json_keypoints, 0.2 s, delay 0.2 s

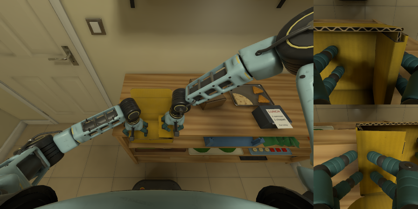R 391 -69 938, 3 7 -100, 0 100 7, 13, tips 18 -20 131, 19 10 127, -19 15 129, -19 -12 128. L 390 110 878, 0 2 -100, 0 100 2, 76, tips 18 43 131, 19 -49 131, -19 -43 131, -19 43 131. Base. Head 0 54. Camera 121 2 1502, 58 0 -81, 0 -100 0
{"right": {"points": [386.8, -76.8, 1057.9, 390.5, -85.3, 937.1, 390.6, -52.2, 939.4], "thumb": [18.5, -19.8, 131.4], "index": [18.6, 9.5, 127.4], "middle": [-18.6, 14.5, 129.3], "ring": [-18.6, -12.2, 127.8]}, "left": {"points": [389.5, 107.8, 997.7, 389.9, 158.3, 878.8, 390.1, 62.7, 876.7], "thumb": [18.4, 42.9, 130.8], "index": [18.6, -49.0, 131.2], "middle": [-18.6, -43.4, 131.0], "ring": [-18.6, 42.8, 130.9]}, "base": [0.0, 0.0, 0.000], "head": [0.001, 0.949]}

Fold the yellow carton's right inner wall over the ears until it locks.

{"right": {"points": [390.5, -81.7, 1051.8, 392.7, -103.6, 929.5, 393.1, -39.5, 934.9], "thumb": [18.5, -19.2, 131.5], "index": [18.6, 41.6, 134.7], "middle": [-18.6, 35.5, 135.3], "ring": [-18.6, -19.9, 131.5]}, "left": {"points": [391.7, 105.3, 996.3, 392.0, 156.7, 877.8, 392.1, 61.3, 874.8], "thumb": [18.4, 43.1, 130.8], "index": [18.6, -48.0, 131.2], "middle": [-18.6, -43.3, 131.1], "ring": [-18.6, 42.8, 130.5]}, "base": [0.1, 0.2, 0.000]}
